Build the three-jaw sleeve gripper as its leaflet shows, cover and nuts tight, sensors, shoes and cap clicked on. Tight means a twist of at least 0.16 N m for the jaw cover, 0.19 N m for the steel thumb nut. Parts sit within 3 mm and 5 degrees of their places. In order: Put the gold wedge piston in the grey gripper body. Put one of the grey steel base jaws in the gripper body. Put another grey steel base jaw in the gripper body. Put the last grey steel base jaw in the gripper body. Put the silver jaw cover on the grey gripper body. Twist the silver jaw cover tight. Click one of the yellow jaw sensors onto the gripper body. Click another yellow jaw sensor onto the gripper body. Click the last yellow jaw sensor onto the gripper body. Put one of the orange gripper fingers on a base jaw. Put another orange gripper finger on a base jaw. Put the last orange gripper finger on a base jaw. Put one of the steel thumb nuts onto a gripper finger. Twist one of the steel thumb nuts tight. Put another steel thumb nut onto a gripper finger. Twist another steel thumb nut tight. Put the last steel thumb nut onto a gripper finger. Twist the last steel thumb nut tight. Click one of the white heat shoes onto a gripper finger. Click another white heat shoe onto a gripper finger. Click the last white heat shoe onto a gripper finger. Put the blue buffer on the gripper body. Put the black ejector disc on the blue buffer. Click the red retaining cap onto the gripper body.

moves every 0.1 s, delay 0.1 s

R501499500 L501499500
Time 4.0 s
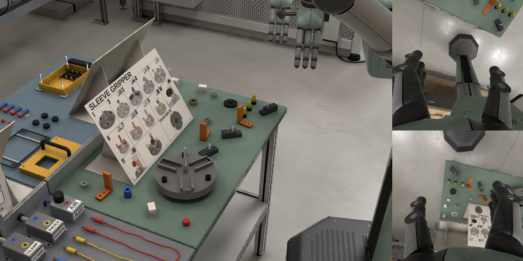C536 R568692659501600500483500401126t500425645i523574647m500574647r477574647e595614726 L577681597500600500517500599126t500576645i523426647m500426647r477426647e573606522

B502504504
B506513516
B511526530
B515538544
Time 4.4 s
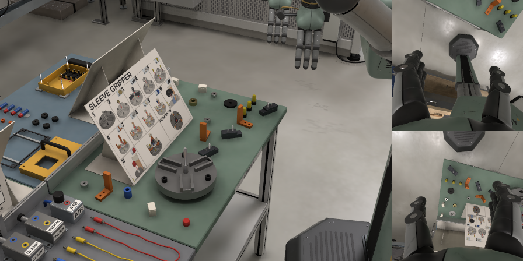C536 R565692655500600499486499401126t500425645i523574647m500574647r477574647e592614723 L576680593500600500514500599126t500576645i523426647m500426647r477426647e573606518

R498500491 B518548556
B520554563
L503500497 B522557566
B521556565
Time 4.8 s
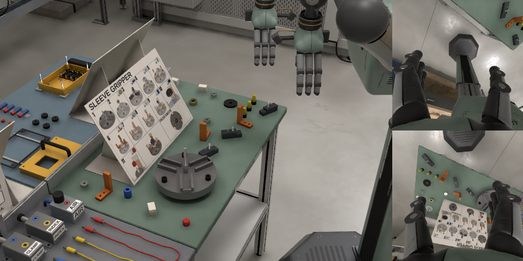C536 R547692615501600500504500400126t500425645i523574647m500574647r477574647e565614692 L569681556500600501497499600126t500576645i523426647m500426647r477426647e580606487

B519551560
B517544552
B514534541
B509523528
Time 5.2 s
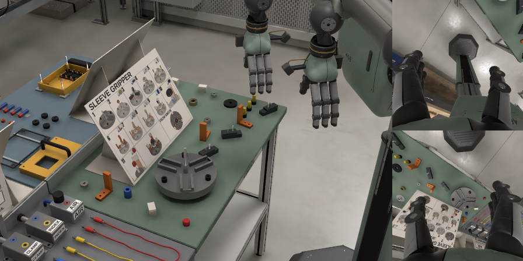C536 R539692576501600500521500402126t500425645i523574647m500574647r477574647e541614654 L571681521500600501480499598126t500576645i523426647m500426647r477426647e592606454

B504510512
hold
hold
hold
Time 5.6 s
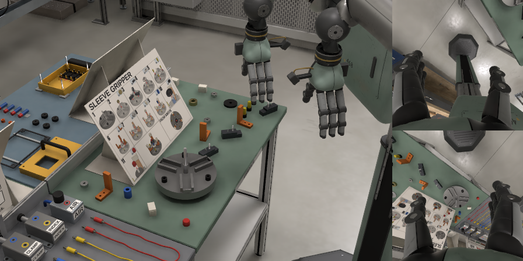C536 R538692569501600500524500403126t500425645i523574647m500574647r477574647e536614642 L572681516500600501477499597126t500576645i523426647m500426647r477426647e597605446

hold
hold
hold
hold
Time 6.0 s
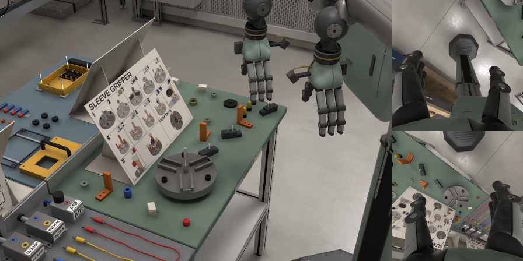C536 R538692569501600500524500403126t500425645i523574647m500574647r477574647e536614642 L571681516500600501476499597126t500576645i523426647m500426647r477426647e597606446

hold
hold
hold
Ri500504498r500504498
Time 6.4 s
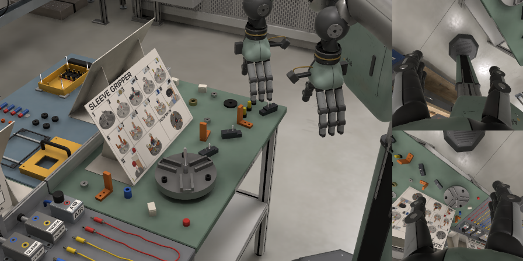C536 R538692570501600500524500403126t500425645i523574647m500574647r477574647e536614642 L571681516500600500477500597126t500576645i523426647m500426647r477426647e597606445

Ri500513494r500513494
Ri500518490r500518490
Ri500524485r500524485
Ri500516489r500516489
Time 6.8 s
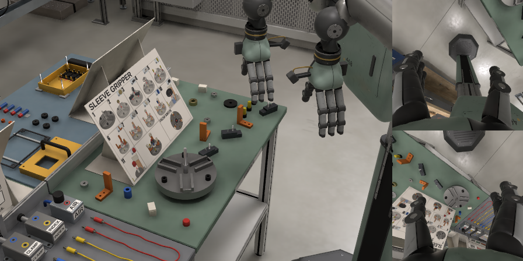C536 R538692569501600500524500403126t500425645i523588640m500574647r477588640e536614642 L571681516500600501477499597126t500576645i523426647m500426647r477426647e597606445

Ri500510492r500510492
Ri500504496r500504496
hold
R501500502t500501500m500499500
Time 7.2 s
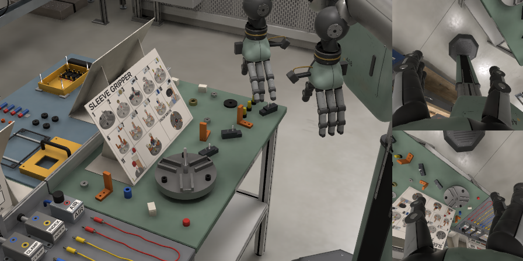C536 R538692570501600500524500403126t500424645i523601630m500574647r477601630e536614642 L571681516500600500477500597126t500576645i523426647m500426647r477426647e597606445

R496500512500499500500t500505500m500495500e507495511
R491502525500498500500t500508500m500492500e515490523
R486511538500498500500t500510500m500490500e521489533
R483522548500497500500t500510500m500490500e525491537
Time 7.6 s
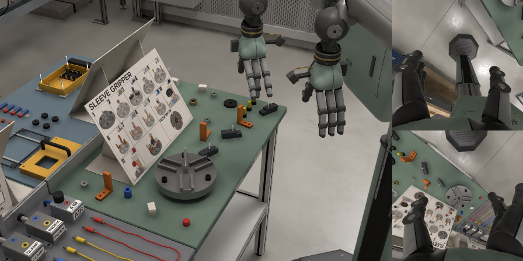C536 R535693576501600500526500403119t500431645i523602629m500567647r477602629e539611647 L571681516500600501477499597126t500576645i523426647m500426647r477426647e597606445

R481528551500496501500t500509500m500490500e523496535
R482529548500496501500t500507499m500490499e515509533
R483530547500497500500t500506499m500489499e509520533
R482531547500497500500t500506500m500489500e506528532
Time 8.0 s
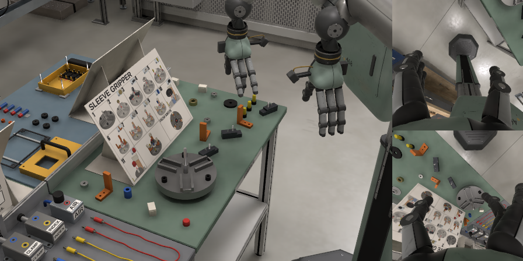C536 R527705597501600499531499405096t500441645i523602629m500554647r477602629e549611663 L571681516500600501477499597126t500576645i523426647m500426647r477426647e597606445

R482531547501497501500t500507500m500489500e506532531
R483531548501497501500t500508500m500489500e508531528
R483531548501496500500t500509500m500488500
R483530547501496501500t500509500m500488500
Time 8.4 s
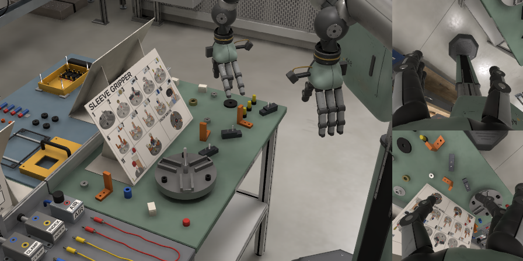C536 R518719618501600499536499407075t500448645i523602629m500541646r477602629e552624677 L571681516500600501476500597126t500576645i523426647m500426647r477426647e597606445

R483530547501497501500t500509500m500495500
R483529545501497501500t500509500m500495500e509527516
R482530545501496500500t500509500e508530515
R482530546501496500500t500509500e507527512
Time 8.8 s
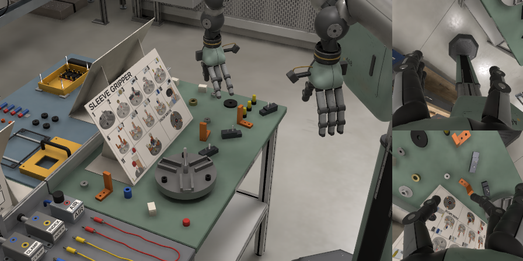C536 R510733638501600499541499409058t500457645i523602629m500533647r477602629e557636686 L571681516500600500477500597126t500576645i523426647m500426647r477426647e597606445

R483531547500497501500t500502500m500496500e506525509
R483530546500497501500t500511498i500498502m500481495r500498502e504521506
R483530545501496501500t500502500i500501500m500501500r500501500e500517502
R483529543501496501500t500502500m500503501e496516499
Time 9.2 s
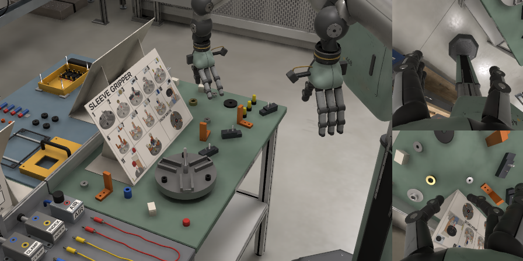C536 R502747658502600499546498411039t500465645i523602630m500522645r477602630e561647691 L571681516500600500477500597126t500576645i523426647m500426647r477426647e597606445

R483532543501497501500t500501500m500510502e493517497
R484533540500497501500e490519494
R489530530e490516494
R493524519501498501500
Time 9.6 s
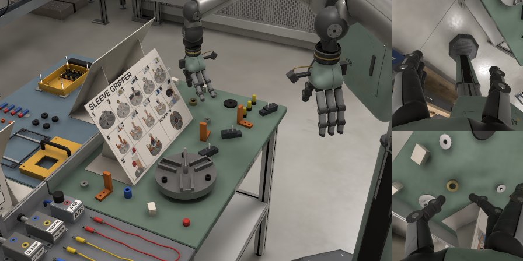C536 R494762677502600499550498413046t500467645i523603629m500530646r477603629e558655690 L571681516500600500477500597126t500576645i523426647m500426647r477426647e597606445

R497516508
R500509501
R501503499
hold
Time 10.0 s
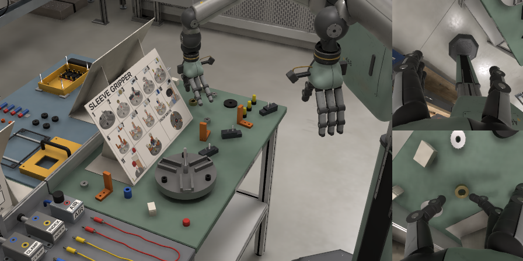C536 R493769681501600500551499414046t500467645i523603629m500531646r477603629e555658688 L571681516500600500477500597126t500576645i523426647m500426647r477426647e597606445

hold
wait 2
R502498498
R502497497
hold
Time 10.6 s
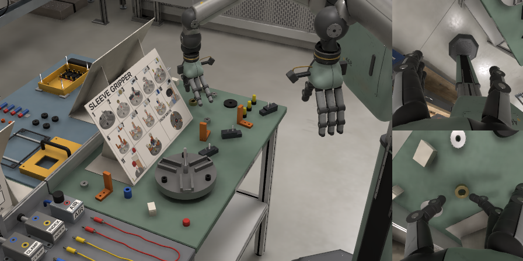C536 R493769680501600500551499414046t500467645i523603629m500531646r477603629e555658688 L571681516500600500477500597126t500576645i523426647m500426647r477426647e597606445

hold
hold
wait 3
R504504497499501500500
R505510494498501500500
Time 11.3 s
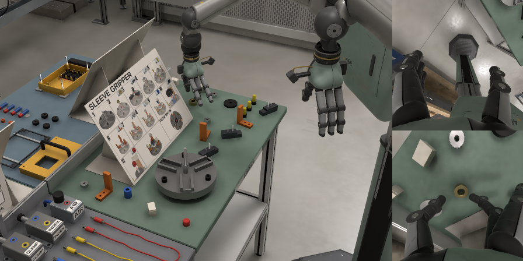C536 R493768680501600500551499414046t500467645i523603629m500531646r477603629e556658688 L571681516500600500477500597126t500576645i523426647m500426647r477426647e597606445

R504513495
R502511498
R501509499
R501506499t500501500m500499500
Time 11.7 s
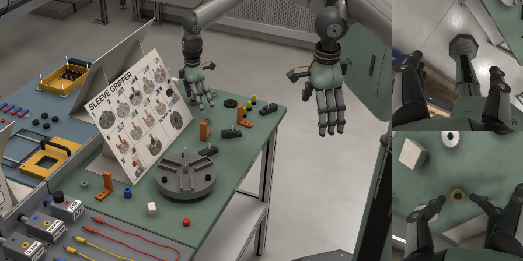C536 R494774679501600498550498413046t500467645i523603629m500531646r477603629e555660687 L571681516500600500477500597126t500576645i523426647m500426647r477426647e597606445

R501503499t500505500m500495500
R502500499500501500500t500508500m500492500
Rt500511500m500490500
R501499500t500503499i500499501m500495499r500499501
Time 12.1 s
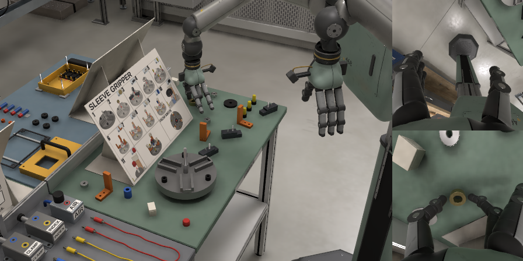C536 R494776678501600498550498413039t500470645i523603629m500527646r477603629e554661687 L571681516500600500477500597126t500576645i523426647m500426647r477426647e597606445

R501499500500499501500t500500501m500499500
Rt500503500m500495499
Rt500508498i500497502m500487497r500497502
Rt500513496i500494505m500481494r500494505
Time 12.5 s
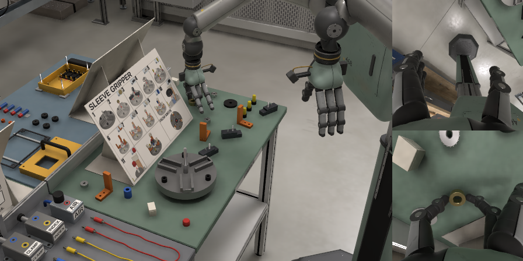C536 R494776679501600498550498414031t500474645i523602629m500523646r477602629e555661687 L571681516500600500477500597126t500576645i523426647m500426647r477426647e597606445

R501498499i500494505m500482493r500494505
R501495499t500514496i500494505m500481493r500494505
R501488498i500494505r500494505
R501472496i500493505r500493505
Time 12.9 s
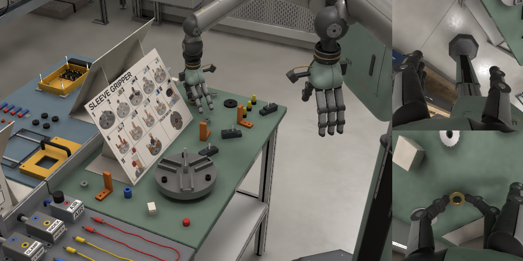C536 R494775679501600498550498414027t500476645i523596635m500520646r477596635e555661687 L571681516500600500477500597126t500576645i523426647m500426647r477426647e597606445

R501457492500499500500t500513496i500494504r500494504
R502452482500498499500
R501452472500496499500i500496502r500496502
R500455467500495500500i500496502r500496502
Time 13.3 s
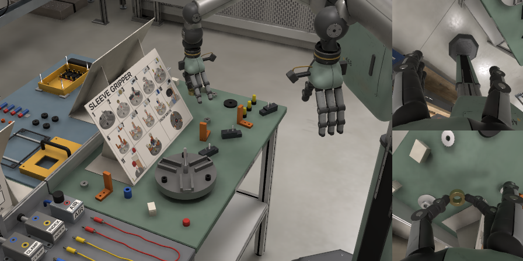C536 R494762676500600498551498414027t500476645i523589640m500521646r477589640e559656690 L571681516500600500477500597126t500576645i523426647m500426647r477426647e597606445

R499458462500495500500i500496502r500496502e492486493
R499467455500494499500i500495503r500495503e485485488
R498476447500492500500e480487484
R498485441500491500500e475487478
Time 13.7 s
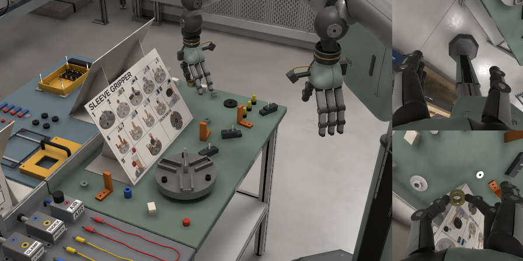C536 R493743659501600498559498419027t500476645i523584642m500521646r477584642e556650688 L571681516500600500476500597126t500576645i523426647m500426647r477426647e597606445

R498491438500491500500e471485472
R498493438501491500500e470486468
R498492437500491500500e471488466
R499493438500491500500e472491463
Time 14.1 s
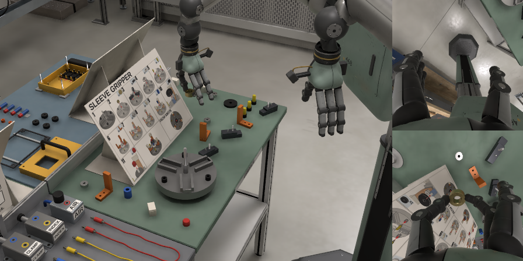C536 R492738633500600499569499428027t500476645i523581644m500521646r477581644e545644677 L571681516500600500477500597126t500576645i523426647m500426647r477426647e597606445

R498492438500491500500e473485458
R498492438500491500500e475484455
R498492438500491500500e477488452
R499493436500491500500
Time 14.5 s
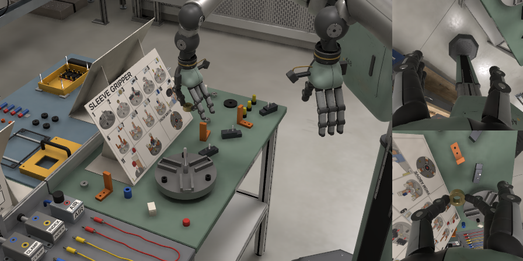C536 R491736606501600500578499438027t500476645i523581644m500521646r477581644e534639660 L571681516500600500477500597126t500576645i523426647m500426647r477426647e597606445

R499493436499490501500
R499495437499490501500
R499498440500491500500
R499505452500494500500
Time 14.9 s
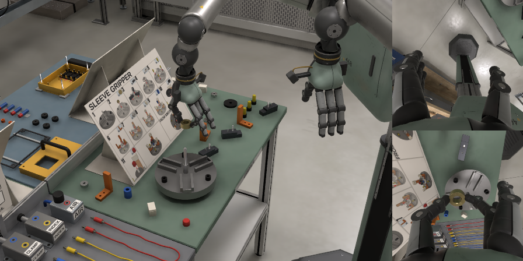C536 R490734582501600499586499448027t500476645i523581644m500521646r477581644e526637638 L571681516500600500477500597126t500576645i523426647m500426647r477426647e597606445

R500510468499496501500e495506468
R500510486499497501500
R501507498
R502504502
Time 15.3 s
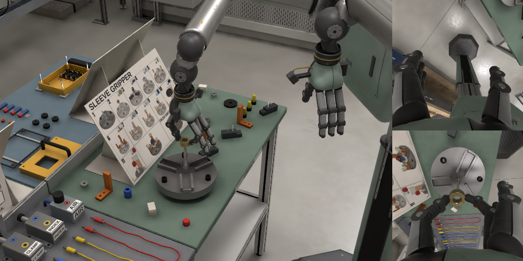C536 R489737563501600500590499456027t500476645i523581644m500521646r477581644e523639624 L571681515500600501477499597126t500576645i523426647m500426647r477426647e597606445

hold
hold
hold
hold
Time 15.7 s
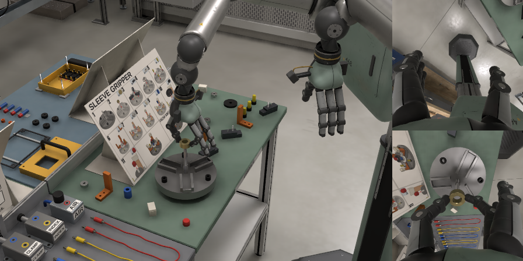C536 R490738563501600499590499457027t500476645i523581644m500521646r477581644e523640624 L571681516500600500477500597126t500576645i523426647m500426647r477426647e597606445

R501499501
R501499502
hold
hold
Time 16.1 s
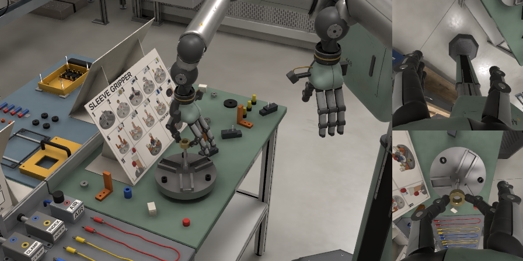C536 R489738563501600499590499457027t500476645i523581644m500521646r477581644e523640624 L571681516500600501476499597126t500576645i523426647m500426647r477426647e597606445

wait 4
R501502500498501500500
R502505499496501499500
R502509500
R501512501
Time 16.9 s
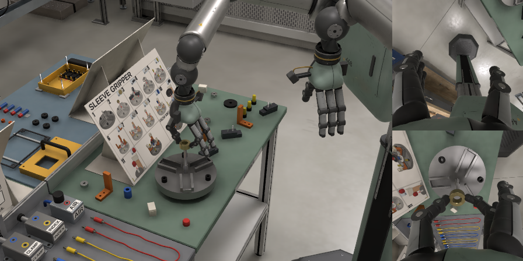C536 R490740563501600497590497456027t500476645i523581644m500521646r477581644e523641625 L571681516500600501477499597126t500576645i523426647m500426647r477426647e597606445

R501518501
R501523500
R501524500
R501522501
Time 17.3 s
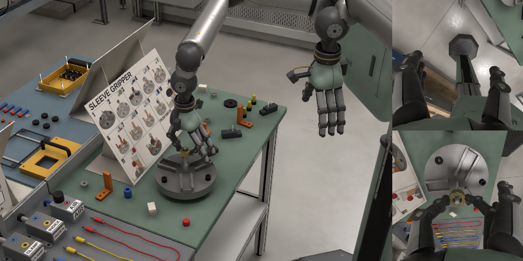C536 R490748563502600496590497456027t500476645i523581644m500521646r477581644e522646625 L571681516500600501477500597126t500576645i523426647m500426647r477426647e597606445

R501516501
R501510501
R501506501
R501504501
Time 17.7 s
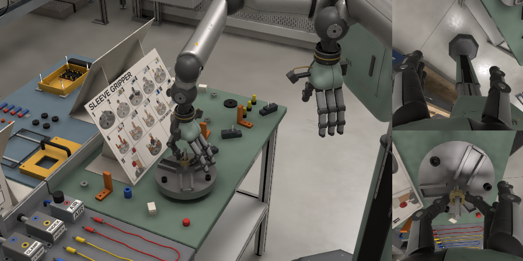C536 R490756563502600496590496456027t500476645i523581644m500521646r477581644e522651624 L571681516500600501477500597126t500576645i523426647m500426647r477426647e597606445

R501503500
R501504500
hold
hold
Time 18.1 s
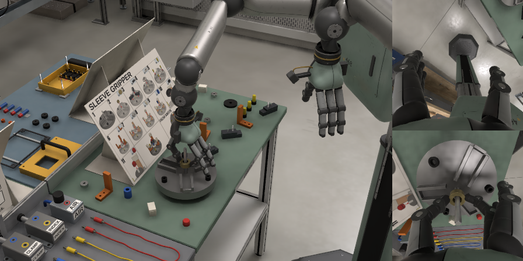C536 R489758563502600496590497456027t500476645i523581644m500521646r477581644e521652623 L571681516500600501477500597126t500576645i523426647m500426647r477426647e597606445

hold
R501505501
R501511501
R501513500
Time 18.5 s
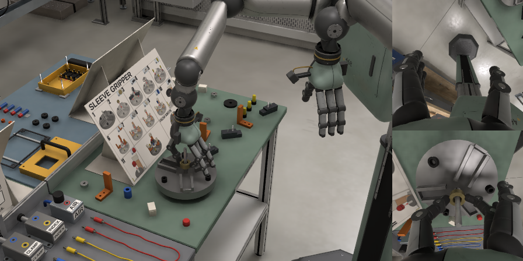C536 R489759563502600496590497456027t500476645i523581644m500521646r477581644e521653623 L571681516500600501477500597126t500576645i523426647m500426647r477426647e597606445

R501510500
R502507501
R501504501
hold
